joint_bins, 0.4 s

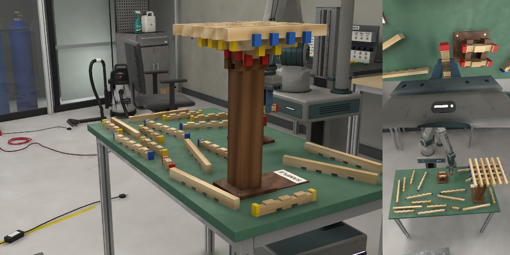R joints -40 24 -1 120 1 35 33, 390 270 926, 0 1 -100, 9 -100 -1, 17. Torso joints 529. Base. Camera 1345 1601 1293, -43 -87 -26, -89 45 -1

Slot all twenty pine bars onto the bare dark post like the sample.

148 120 124 152 130 113 109 1 128 128 128 128
